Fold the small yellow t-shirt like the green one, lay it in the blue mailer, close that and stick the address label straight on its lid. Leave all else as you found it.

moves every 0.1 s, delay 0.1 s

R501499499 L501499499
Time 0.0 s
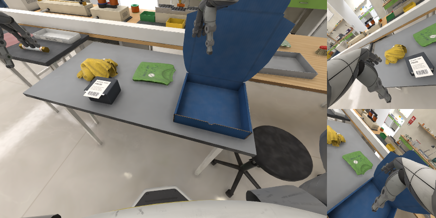C551 R531548361500600500490500600104t509490633i525612635m507613635r489613631e615526321 L387553351500600500510500401104t509510633i525388635m506387635r489387631e349554266 E494551

R501497499 L501497499
R501492499e499494501 L501491499e501493502
R501485499e500486501 L501484499e501486501
R501479498e500480501 L501478498e500480501
R501474498e499477501 L501474498e501477502
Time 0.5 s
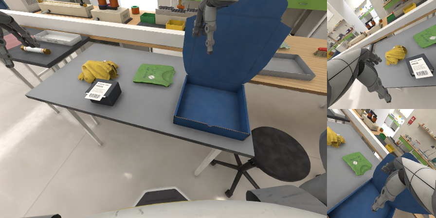C551 R531548361500600500490500600104t509490633i525612635m507613635r489613631e615527321 L387553351500600500510500401104t509510633i525388635m506387635r489387631e349555266 E494551

R501470499e498475501 L500470499e501475504
R501472499e498476501 L500472499e501476504
R500477499e499479501 L501477499e501479502
R500480499e500481501 L501480499e501480501
R501478499e500480501 L501477499e501479502
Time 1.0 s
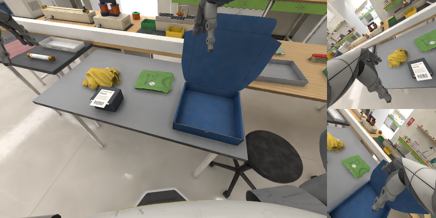C551 R531546361500600500490500600104t509490633i525612635m507613635r489613631e614526321 L387551351500600500510500401104t509510633i525388635m506387635r489387631e349554266 E494551

R501478499e500479500 L501477498e501479502
R501480499e500481500 L501479498e501481502
R501481499e499483501 L501481499e501483502
R501482499e500484501 L501482499e501483502
R501486499e501485501 L501486499e500485500
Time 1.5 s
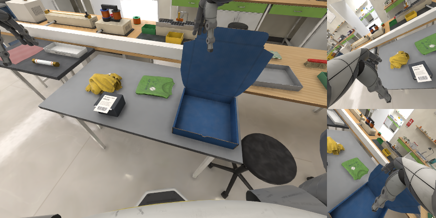C551 R531546361500600500490500600104t509490633i525612635m507613635r489613631e614525321 L387551351500600500510500401104t509510633i525388635m506387635r489387631e349554266 E494551

R501492498e501491501 L501492499e500491500
hold
hold
hold
hold
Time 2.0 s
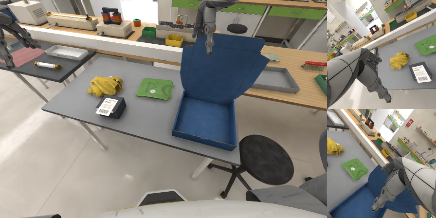C551 R531548361500600500490500600104t509490633i525612635m507613635r489613631e615526321 L387553351500600500510500401104t509510633i525388635m506387635r489387631e349554266 E494551

hold
L501498498 B501502499
R501499499 B503506498
B505512496
B507519494
B509525491
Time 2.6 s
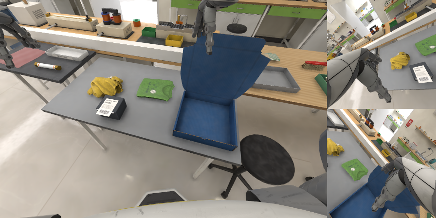C551 R531548361500600500490500599104t509490633i525612635m507613635r489613631e614526321 L387553351500600500510500401104t509510633i525388635m506387635r489387631e348554266 E494551

B512530489
B514535488
B516539487
B518544485
B520549483
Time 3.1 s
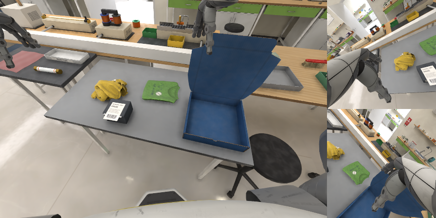C551 R531548361500600500490500600104t509490633i525612635m507613635r489613631e614526321 L387553351500600500510500401104t509510633i525388635m506387635r489387631e349554266 E494551

B522553481
B523556480
B524559479
B526562479
B527564478
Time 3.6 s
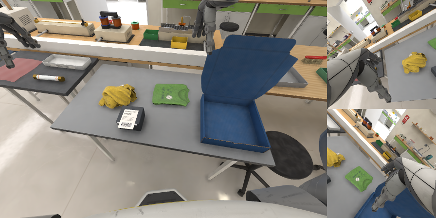C551 R531548361500600500490500600104t509490633i525612635m507613635r489613631e615526321 L387553351500600500510500401104t509510633i525388635m506387635r489387631e349554266 E494551

B527566477
B527566477
B528567477
B528567476
B527566476
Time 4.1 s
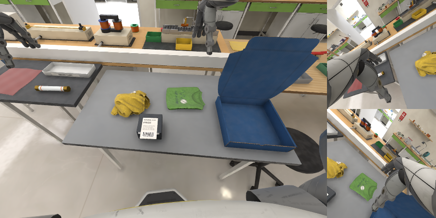C551 R531548361500600500490500600104t509490633i525612635m507613635r489613631e615526321 L387553351500600500510500401104t509510633i525388635m506387635r489387631e349554266 E494551

B527565477
B527564478
B525561479
B524559480
B523556480
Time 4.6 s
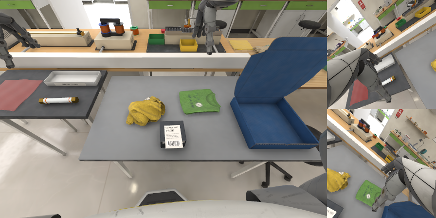C551 R531548361500600500490500600104t509490633i525612635m507613635r489613631e615526321 L387553351500600500510500401104t509510633i525388635m506387635r489387631e350554266 E494551

B522552481
B520548483
B518544485
B516540487
B514535488
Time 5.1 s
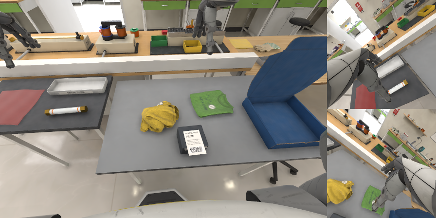C551 R531548361500600500490500600104t509490633i525612635m507613635r489613631e615526321 L388553351500600500510500401104t509510633i525388635m506387635r489387631e350554266 E494551

B511529490
B509523492
B507517494
B505512495
B502506498
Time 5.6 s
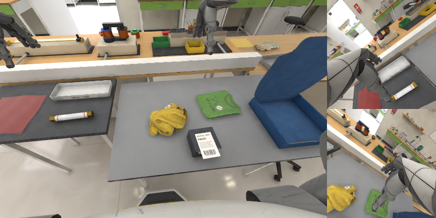C551 R531548361500600500490500600104t509490633i525612635m507613635r489613631e616526321 L388553351500600500510500401104t509510633i525388635m506387635r489387631e350554266 E494551

hold
hold
hold
hold
hold
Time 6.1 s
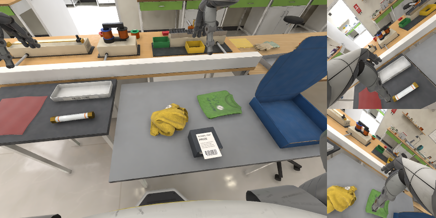C551 R531548361500600500490500600104t509490633i525612635m507613635r489613631e615526321 L387553351500600500510500401104t509510633i525388635m506387635r489387631e349554266 E494551

hold
hold
hold
R502503499500499500500 L506502498500501500500
R502508501500498500500 L511507498500502500500
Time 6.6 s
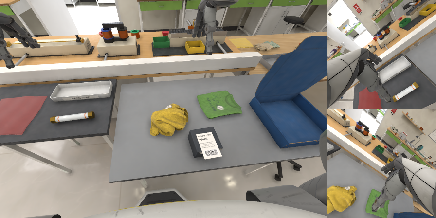C551 R531548361500600500490500600104t509490633i525612635m507613635r489613631e615526321 L387553351500600500510500401104t509510633i525388635m506387635r489387631e349554266 E494551

R502513502500498500500 L517512499500502500500
R502516503500497500500 L522515498500503500500
R503519504500496500500 L525517498500504500500
R503521504500495501500 L527519497500505500500
R503522503501495501500 L529520497500505500500
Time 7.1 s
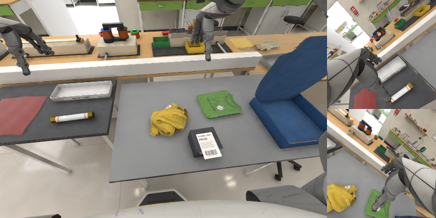C551 R532556363501600499485501599104t509490633i525612635m507613635r489613631e617530320 L397560351500600500505500400104t509510633i525388635m506387635r489387631e350558268 E494551

R503522504501496500500 L529519498500505500500
R502522504500496500500 L528519498500505500500
R502522504500495500500 L528520498500504499500
R502522504500495501500 L528521497500504499500
R503522504500496501500 L528520497500505500500
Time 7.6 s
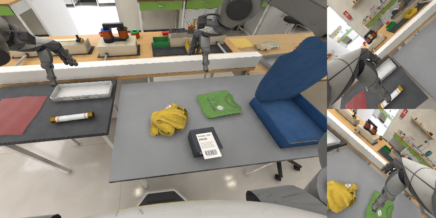C551 R532569365501600500476500597104t509490633i525612635m507613635r489613631e621538319 L412572350500600500496500400104t509510633i525388635m506387635r489387631e354566273 E494551

R503522504500496500500 L528519497500505500500
R503522504501495500500 L528520498501505500500
R502522504501495500500 L528520498501505500500
R502522504500496500500 L528520497500505499500
R502522504500496501500 L528520497500504499500
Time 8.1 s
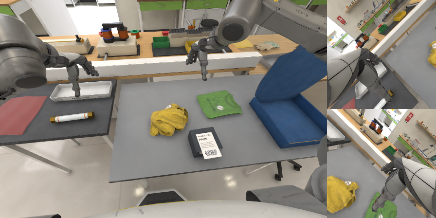C551 R534581368500600500467500594104t509490633i525612635m507613635r489613631e623545316 L427583349499600500487500401104t509510633i525388635m506387635r489387631e359575279 E494551

R502522504500495501500 L528521498500504500500
R502522504500495500500 L528520498500505500500
R502522504501496500500 L528520497500505500500
R502521504501496500500 L527520497500505500500
R502521503500496500500 L527520497500505500500
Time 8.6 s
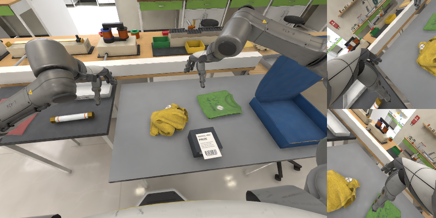C551 R534594371500600500459500591104t509490633i525612635m507613635r489613631e625552315 L442595348499600500478500402104t509510633i525388635m506387635r489387631e366584286 E494551

R502522504500495501500 L527520497500505499500
R502522504500495501500 L527520498500504499500
R501519503501496500500 L525518498500504500500
R501517503501497500500 L522516498501504500500
R501513502500497500500 L517513498501503500500
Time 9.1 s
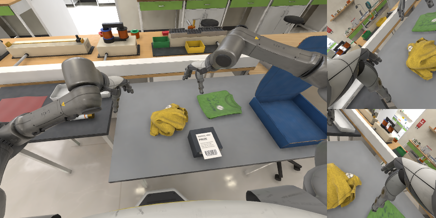C551 R535606374500600500451500587104t509490633i525612635m507613635r489613631e626558313 L457606348500600500470500405104t509510633i525388635m506387635r489387631e375593291 E494551

R500509501 L512509497500502500500
R500504500 L506503498
hold
hold
hold
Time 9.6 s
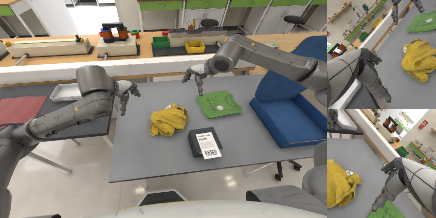C551 R536611375500600500449500586104t509490633i525612635m507613635r489613631e626560313 L463610347499600500467500406104t509510633i525388635m506387635r489387631e379596293 E494551

L500500499
hold
R499498498
hold
hold
hold
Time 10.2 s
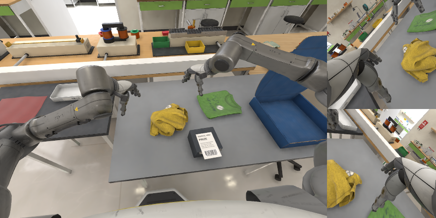C551 R536610375500600500449500586104t509490633i525612635m507613635r489613631e626560313 L463611347500600500467500406104t509510633i525388635m506387635r489387631e379596293 E494551

R497500496500501500500t500503501i500497501m500497500r500497500
R494501493500503500500t501507501i500493501m500493500r500493500
R492501490500505500500t502510500i500490500m500490500r500490500
R490502487501506500500t502510500i500490500m500489500r500489500
R488504485501507500500t502509499i500491499m500489500r500489500
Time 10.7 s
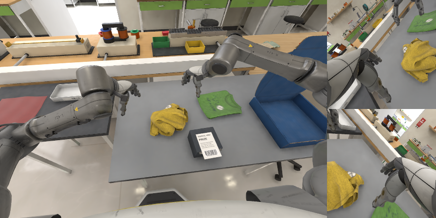C551 R534611372500600500453500588092t510497634i525605636m506606635r489606631e625561314 L463611347500600500467500406104t509510633i525388635m506387635r489387631e379596293 E494551

R487505485500508500500t501509500i500491500m500489500r500489500
R487506485500508500500t502510500i500490500m500489500r500489500
R488507486500508500500t502511500i500490500m500489500r500489500
R489507486500508500500t502511500i500489500m500489500r500489500
R490508487500508499500t502510500i500490500m500495500r500495500
